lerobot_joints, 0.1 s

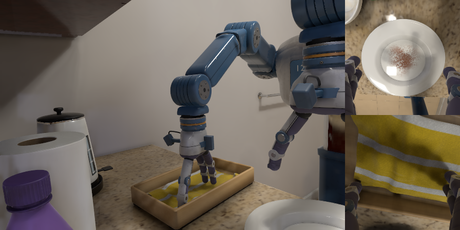R joints 110 -19 50 9 -58 171, 666 -40 46, -1 2 -100, -92 -39 0, 126, tips 0 -75 146, 12 73 146, -12 74 147. L joints 129 0 67 0 -61 90, 659 225 162, 0 0 -100, 0 -100 0, 126, tips 0 75 145, 12 -74 147, -12 -74 147. Torso joints 790. Camera 1006 357 302, -57 -81 -14, -81 58 -6
{"right_j1.pos": 110.5, "right_j2.pos": -19.2, "right_j3.pos": 50.3, "right_j4.pos": 8.7, "right_j5.pos": -58.3, "right_j6.pos": 170.5, "right_grip.pos": 100, "right_thumb_x.pos": 0.0, "right_thumb_y.pos": -74.9, "right_thumb_z.pos": 145.6, "right_index_x.pos": 11.5, "right_index_y.pos": 73.4, "right_index_z.pos": 146.5, "right_middle_x.pos": -11.5, "right_middle_y.pos": 73.6, "right_middle_z.pos": 146.5, "left_j1.pos": 128.9, "left_j2.pos": 0.0, "left_j3.pos": 66.6, "left_j4.pos": 0.0, "left_j5.pos": -61.4, "left_j6.pos": 90.0, "left_grip.pos": 100, "left_thumb_x.pos": 0.0, "left_thumb_y.pos": 75.2, "left_thumb_z.pos": 145.4, "left_index_x.pos": 11.5, "left_index_y.pos": -74.1, "left_index_z.pos": 146.5, "left_middle_x.pos": -11.5, "left_middle_y.pos": -74.1, "left_middle_z.pos": 146.5, "t1.pos": 789.7}

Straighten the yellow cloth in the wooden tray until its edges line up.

{"right_j1.pos": 111.1, "right_j2.pos": -19.1, "right_j3.pos": 49.9, "right_j4.pos": 8.7, "right_j5.pos": -59.5, "right_j6.pos": 170.3, "right_grip.pos": 100, "right_thumb_x.pos": 0.0, "right_thumb_y.pos": -72.4, "right_thumb_z.pos": 146.1, "right_index_x.pos": 11.5, "right_index_y.pos": 71.4, "right_index_z.pos": 147.0, "right_middle_x.pos": -11.5, "right_middle_y.pos": 72.1, "right_middle_z.pos": 147.0, "left_j1.pos": 128.8, "left_j2.pos": 0.0, "left_j3.pos": 66.5, "left_j4.pos": 0.0, "left_j5.pos": -61.4, "left_j6.pos": 90.0, "left_grip.pos": 100, "left_thumb_x.pos": 0.0, "left_thumb_y.pos": 75.2, "left_thumb_z.pos": 145.4, "left_index_x.pos": 11.5, "left_index_y.pos": -74.1, "left_index_z.pos": 146.5, "left_middle_x.pos": -11.5, "left_middle_y.pos": -74.1, "left_middle_z.pos": 146.5, "t1.pos": 789.7}
